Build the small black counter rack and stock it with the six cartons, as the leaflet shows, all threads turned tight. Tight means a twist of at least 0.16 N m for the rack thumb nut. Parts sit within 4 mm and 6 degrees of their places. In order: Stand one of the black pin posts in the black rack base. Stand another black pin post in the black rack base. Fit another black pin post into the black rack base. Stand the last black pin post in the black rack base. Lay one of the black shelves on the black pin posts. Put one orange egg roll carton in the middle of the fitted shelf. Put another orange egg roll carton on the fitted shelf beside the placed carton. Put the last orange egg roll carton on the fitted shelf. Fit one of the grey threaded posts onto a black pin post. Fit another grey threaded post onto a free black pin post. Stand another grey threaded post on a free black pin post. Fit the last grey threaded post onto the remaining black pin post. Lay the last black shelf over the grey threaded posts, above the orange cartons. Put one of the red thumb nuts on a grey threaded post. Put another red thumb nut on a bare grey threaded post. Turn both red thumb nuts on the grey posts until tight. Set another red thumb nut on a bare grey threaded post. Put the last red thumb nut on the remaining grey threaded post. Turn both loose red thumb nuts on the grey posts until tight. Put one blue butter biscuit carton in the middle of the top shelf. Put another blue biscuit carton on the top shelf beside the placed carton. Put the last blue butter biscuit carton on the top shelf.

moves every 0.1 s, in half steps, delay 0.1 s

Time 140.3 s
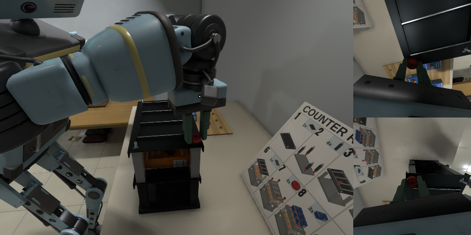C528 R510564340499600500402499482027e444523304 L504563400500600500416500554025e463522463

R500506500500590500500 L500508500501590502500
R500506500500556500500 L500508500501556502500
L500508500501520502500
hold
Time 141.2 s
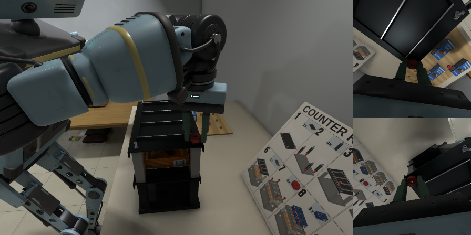C528 R510564340499600500403499524027e444524304 L504563400500600500446500584025e463523463

R500502500500500500510 L500500500500500500510
R500502500500500500507 L500500500500500500509
hold
hold
R500494500500494500500 L500496500500494500500
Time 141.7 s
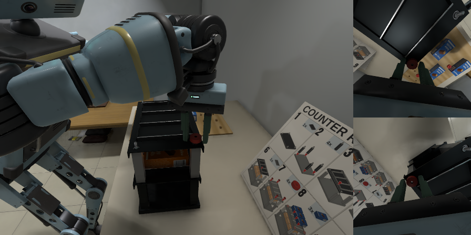C528 R510564340499600500403499524034e444524304 L504563400500600500446499584034e463523463

R501482502500480500500 L500484500500480500500
R500476503500474500500 L498476501500474500500
R498486501500484500500 L498486501500484500500
hold
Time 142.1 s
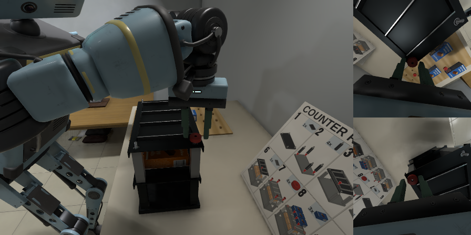C528 R510561340499600500401499511034e444522305 L504560400500600501436499577034e462521462

hold
L500500500
R500500500500498500483 L500500500500498500483
R500500500500466500500 L500500500500468500500
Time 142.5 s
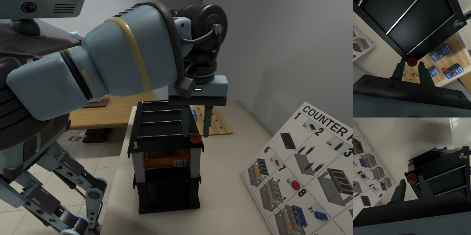C528 R510560340499600500400499509033e444522305 L504560400500600501435499576026e462521462

R500500500500426500500 L500500500500432500500
R500502500499406498500e500498500 L500502500500414500500e500496500
R500502500499402498500 L500502500500410500500
R500500500500402500500 L500500500500408500500
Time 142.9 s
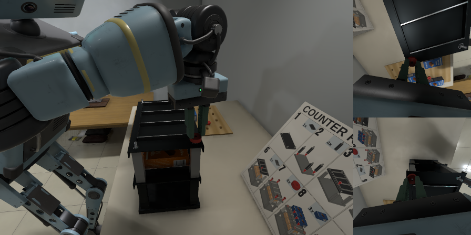C528 R510561340499600499415499447017e444523305 L504560400500600501403499526017e462521462

R500500500500402500500 L500500500500408500500e498496501
R500502500500400500500 L500502500500408500500
R500502500500402500500e501500502 L500500500500408500500
R500500500500402500500 L500500500500408500500
